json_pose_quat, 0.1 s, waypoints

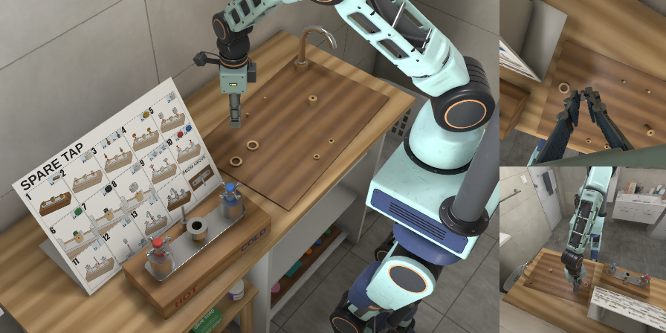R 507 82 118, 1 0 -100, 59 -81 0, 15. Base. Camera -144 858 1126, 40 -51 -76, -79 -61 -1
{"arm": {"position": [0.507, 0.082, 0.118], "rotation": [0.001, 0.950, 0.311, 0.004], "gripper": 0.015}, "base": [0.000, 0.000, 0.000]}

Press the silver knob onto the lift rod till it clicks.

{"arm": {"position": [0.478, 0.178, 0.154], "rotation": [0.000, 0.986, 0.168, 0.001], "gripper": 0.007}, "base": [0.000, 0.001, 0.000]}
